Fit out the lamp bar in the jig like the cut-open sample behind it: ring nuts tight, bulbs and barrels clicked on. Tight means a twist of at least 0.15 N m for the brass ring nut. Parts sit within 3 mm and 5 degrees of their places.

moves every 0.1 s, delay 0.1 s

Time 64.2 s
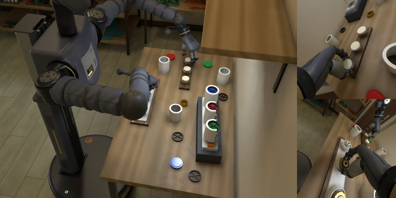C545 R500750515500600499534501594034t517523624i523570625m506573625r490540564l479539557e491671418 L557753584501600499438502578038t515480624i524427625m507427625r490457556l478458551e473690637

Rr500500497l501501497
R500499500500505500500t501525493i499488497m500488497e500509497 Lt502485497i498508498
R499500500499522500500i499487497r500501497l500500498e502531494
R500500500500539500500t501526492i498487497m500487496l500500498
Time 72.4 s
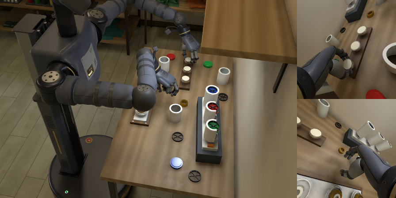C545 R526746511500600499597500474046t515516624i524577625m506578625r490541566l478539559e499684439 L558753584501600499438502578038t515480625i523427625m506427625r490457556l478458551e473690637

R523503497501482499500
R522503497501481499500
R523503497500482500500
R523503497500482501500
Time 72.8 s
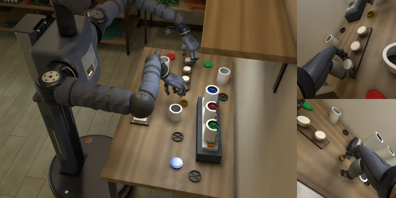C545 R536747510500600500600500501046t515516624i524577625m506578625r490541566l478539559e497685431 L558753584501600499438502578038t515480625i523427625m506427625r490457556l478458551e473690637

R522503497501482500500
R521503496501483499500e497499490
R519502497500485499500
R512500498500491499500
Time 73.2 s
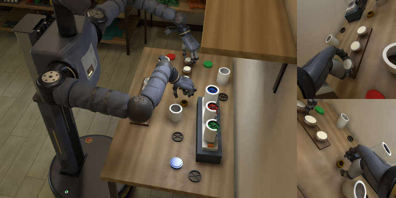C545 R545748509500600500596500527046t515516624i524577625m506578625r490541566l478539559e496685427 L558753584501600499438502578038t515480625i523427625m506427625r490457556l478458551e473690637

hold
hold
R499500500500500500500
hold
R500502500
